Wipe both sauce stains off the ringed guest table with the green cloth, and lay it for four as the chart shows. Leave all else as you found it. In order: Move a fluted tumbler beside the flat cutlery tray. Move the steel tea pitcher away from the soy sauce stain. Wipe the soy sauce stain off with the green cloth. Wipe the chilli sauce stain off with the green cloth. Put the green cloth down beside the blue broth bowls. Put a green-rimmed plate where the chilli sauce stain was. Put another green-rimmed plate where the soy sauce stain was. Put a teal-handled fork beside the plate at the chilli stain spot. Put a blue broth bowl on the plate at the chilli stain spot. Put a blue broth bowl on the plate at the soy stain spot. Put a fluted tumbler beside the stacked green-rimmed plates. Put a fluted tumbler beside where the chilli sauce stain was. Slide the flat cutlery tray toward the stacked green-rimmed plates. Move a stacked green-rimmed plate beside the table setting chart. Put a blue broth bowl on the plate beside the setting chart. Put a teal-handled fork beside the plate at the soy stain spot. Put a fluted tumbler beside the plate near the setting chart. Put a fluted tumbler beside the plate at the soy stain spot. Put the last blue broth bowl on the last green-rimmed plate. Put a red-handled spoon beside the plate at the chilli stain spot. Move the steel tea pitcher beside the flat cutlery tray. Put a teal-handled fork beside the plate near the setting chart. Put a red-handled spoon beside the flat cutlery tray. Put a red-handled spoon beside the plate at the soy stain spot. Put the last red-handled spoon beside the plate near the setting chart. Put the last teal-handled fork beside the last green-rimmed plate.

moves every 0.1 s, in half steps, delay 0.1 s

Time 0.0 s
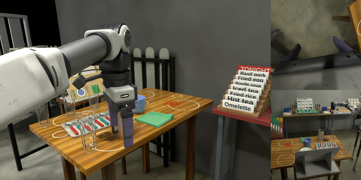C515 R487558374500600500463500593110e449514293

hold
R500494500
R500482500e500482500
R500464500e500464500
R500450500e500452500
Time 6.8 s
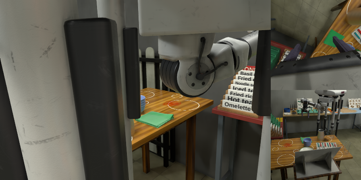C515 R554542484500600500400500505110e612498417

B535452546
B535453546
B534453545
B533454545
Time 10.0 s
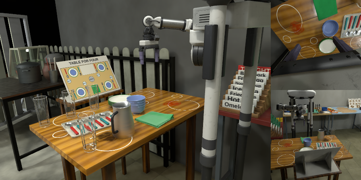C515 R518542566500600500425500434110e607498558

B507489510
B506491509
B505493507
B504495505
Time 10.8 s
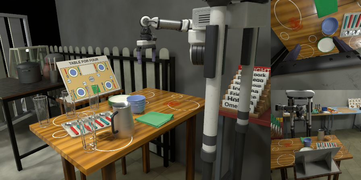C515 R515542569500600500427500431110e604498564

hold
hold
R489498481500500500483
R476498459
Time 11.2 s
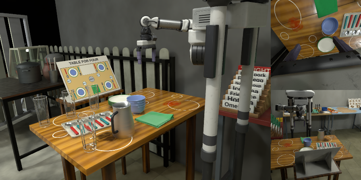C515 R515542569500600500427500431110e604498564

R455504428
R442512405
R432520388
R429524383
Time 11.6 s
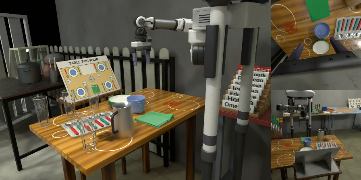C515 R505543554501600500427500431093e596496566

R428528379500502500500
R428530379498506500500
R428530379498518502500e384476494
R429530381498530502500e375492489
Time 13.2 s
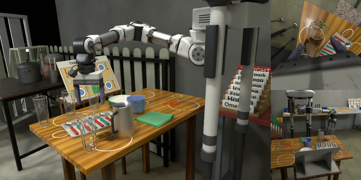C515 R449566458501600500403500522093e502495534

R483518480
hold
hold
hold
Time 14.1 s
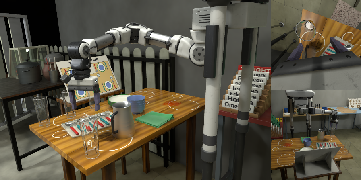C515 R447568453500600500403500526093e497497527

R522488442
R518504457
R509518479
hold
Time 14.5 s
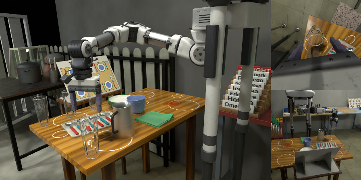C515 R450568443500600501403499526093e495496522

R500506498
hold
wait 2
R500520500
R500540498
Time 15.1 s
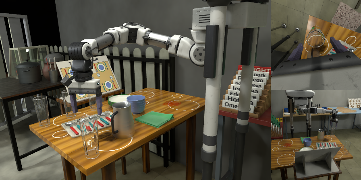C515 R450569443500600500403499526093e494497521

R500558498
R498562498
R500558500
R500548500
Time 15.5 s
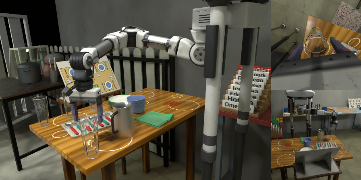C515 R450579443500600500403500526093e492502521

R500534500
R500520498
hold
hold
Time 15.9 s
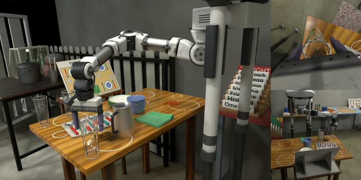C515 R450587443500600500403500526093e491506520

hold
R500500502500500500464
hold
R500500500
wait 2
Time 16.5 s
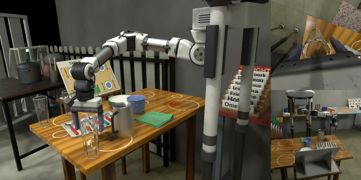C515 R450587443500600500403500526086e492506520

hold
hold
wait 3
R498484502
R493466505
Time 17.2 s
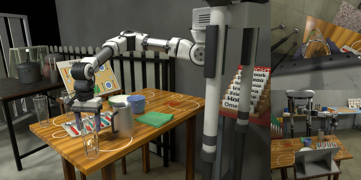C515 R450587443500600500403500526068e491506520

R473456520
R451460537
R423470555
R406482566
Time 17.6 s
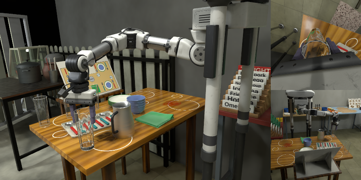C515 R444579448500600500403500526068e493503522

R397492571
R399502569500500500500
R413512557
R431524544
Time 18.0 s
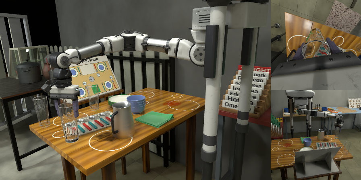C515 R423578462501600500403501526068e492507521

R459534526
R483542510
R498532500
R500520500500500500518
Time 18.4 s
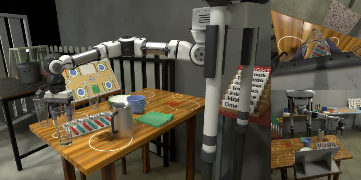C515 R416586466500600500403500526068e489513518

R500506498
hold
hold
hold
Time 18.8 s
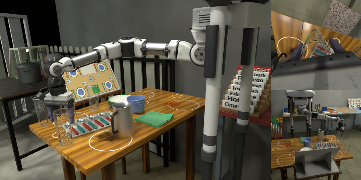C515 R416587466500600500403500526086e489513517

hold
R500480500
R500456500
R500428500
R507416503
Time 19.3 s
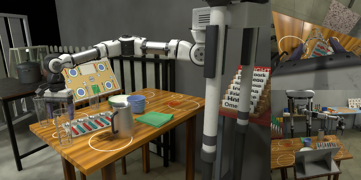C515 R416581466500600500403500526086e489511517

R530418510
R561434518500502500524
R595452529500506500500
R618466536500510500500
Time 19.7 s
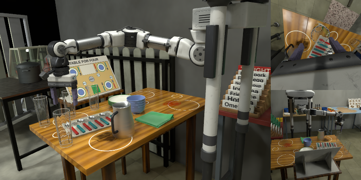C515 R424566468499600500404499527086e494502523

R631486542500514498500
R635502541500516498500
R635514543500516498500
R633518544500514498500
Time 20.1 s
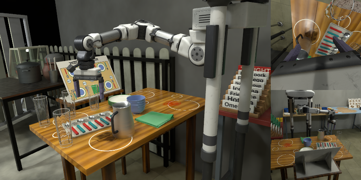C515 R450564477499600500407499536110e509494541

R629520544500512498500e588514576
R619522542e582526569
R589526530
R555528518500502498500
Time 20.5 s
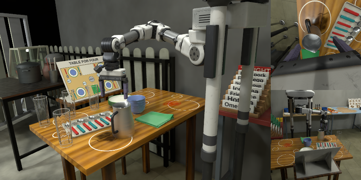C515 R475568485499600500409499542110e526495556

R527520506
hold
hold
hold
hold
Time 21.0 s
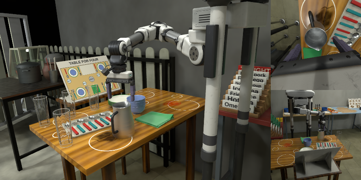C515 R480571487500600500410500543110e531496559

R500516500
R502532500
R502548500
R500552500
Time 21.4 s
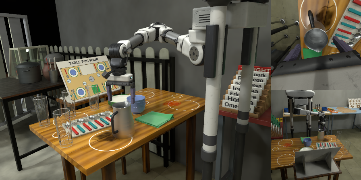C515 R480575487500600500410500543110e531497560

R500550500
R500542498
R500530500
R500518500
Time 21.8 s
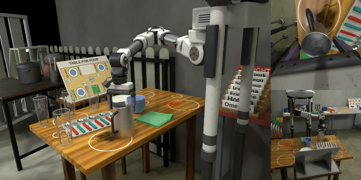C515 R480585487500600500410500543110e528502560

hold
hold
hold
R500500500500500500462
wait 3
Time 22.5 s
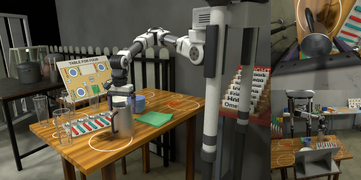C515 R480586487500600500410500543110e528503560

hold
hold
hold
hold
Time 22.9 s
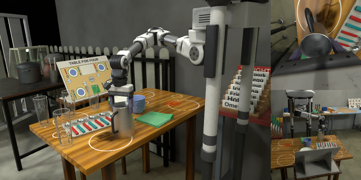C515 R480586487500600500410500543085e528503560

R500500500
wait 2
R500480502
R503456510
R515430536
R530416568
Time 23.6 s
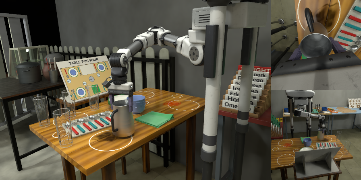C515 R480583487500600500410500543085e529501560

R540414595500504500500
R546422609500508500500
R548432614500520500500
R549438620500532500500
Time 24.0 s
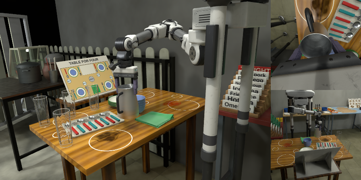C515 R487566504500600500411500545085e552494567

R550444624500542500500
R550450626502546500500
R550458628502548500500
R551464630500550500500
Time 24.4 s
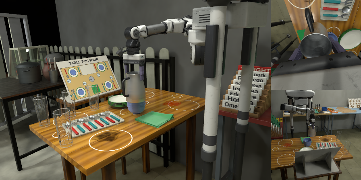C515 R497555529500600500425500566085e579490568

R551474632500554500500
R551484632500556500500
R551496632500558500500
R549506634500560500500
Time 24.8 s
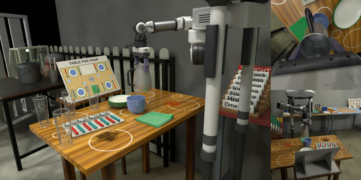C515 R507550555500600500454500589085e598490564

R549518634502560500500
R549524632502558500500
R550530628500558500500
R550536628500558500500
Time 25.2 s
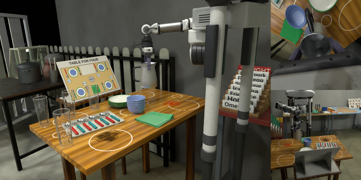C515 R517553582500600500494500600085e606492562

R548542627502558500500
R548544627502554500500
R548546625502552500500
R548548625500550500500
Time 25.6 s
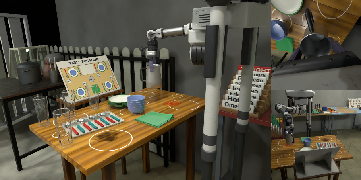C515 R528561607500600499534500594085e606497563

R548552625502546500500
R547554621502542500500
R546558609502534500500
R540558595502524500500
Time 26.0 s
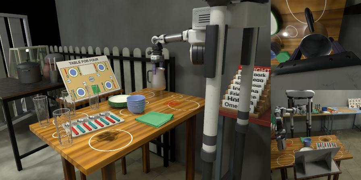C515 R538572632500600499562501578085e600505567

R523558563502512500500
R508554531
R499538508
R498520500500500500519
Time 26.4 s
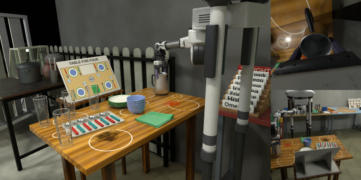C515 R544584646500600500571500571085e593514571

R498506500
hold
hold
hold
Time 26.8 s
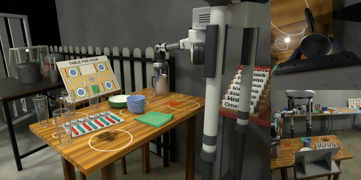C515 R544586646500600500571500571085e592516571

hold
hold
hold
R500482500
R500458498
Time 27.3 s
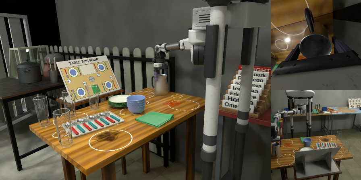C515 R544586646500600500571500571104e592516571

R499434496
R496428486
R488440457
R479462424500500500460
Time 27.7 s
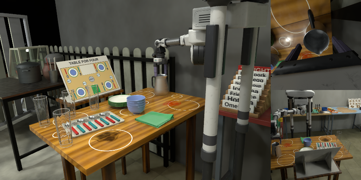C515 R543575645500600500571500571104e593510570

R473480393500500500460
R468488375500500500460
R467498367500500500460
R465506366498500500460
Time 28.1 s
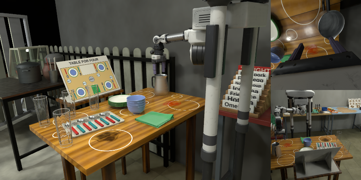C515 R538570626500600501571500571080e605502565

R465512366498500500460
R465516366498500500460e524490484
R467522367498500500460
R467526367498500500461
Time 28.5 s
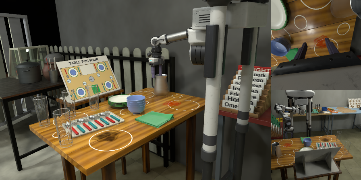C515 R532572599500600501571499571055e612497560

R465528368
R465532368
R467536369
R468540371
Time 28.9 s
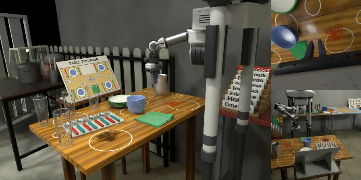C515 R525577572500600501571499571016e612496560

R468548375
R469562383
R477580406e440548535
R482590432
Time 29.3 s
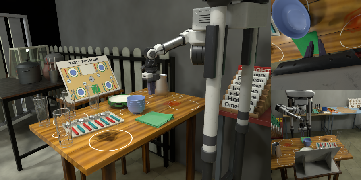C515 R519587547500600501571499571016e602498565

R490580461
R496558482
R499530496
hold
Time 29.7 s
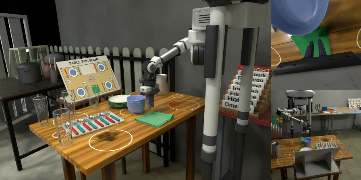C515 R516603538500600500571500571016e593508570

hold
hold
R500500500
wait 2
R498514500
R496528503
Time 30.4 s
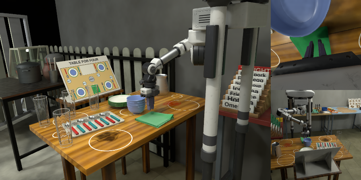C515 R516604538500600500571500571016e593509570

R496538501
R498540500
R500538500
R500532500
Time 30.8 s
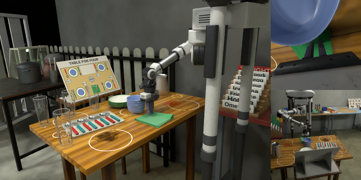C515 R516612538500600500571500571016e591514571

R500520500
hold
hold
hold
R483514482
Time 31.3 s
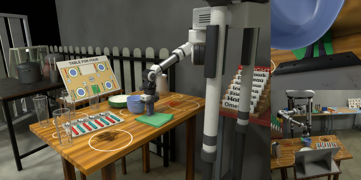C515 R516613538500600500571500571015e590516571

R462514461
R433514429
R418514407
R412514391
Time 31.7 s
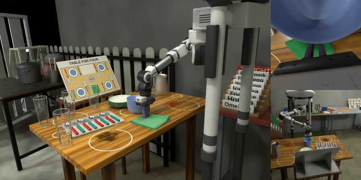C515 R507613529500600501571499571015e581519573

R413514385
R418514380
R422514380
R422514380
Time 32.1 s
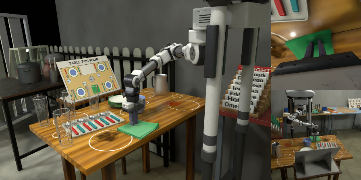C515 R491613507500600501571499571015e553527571

R421514384
R422514394
R424514404
R421514412
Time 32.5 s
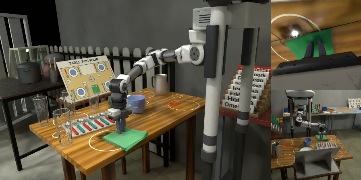C515 R476613485500600501571499571015e527534560

R416514421
R408514446
R404514481
R430514534
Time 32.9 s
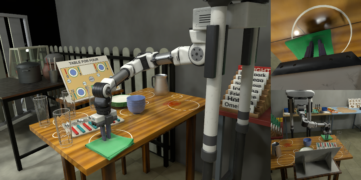C515 R459613472501600501570499571015e510537546

R466514575
R516514597
R555514591
R586514567
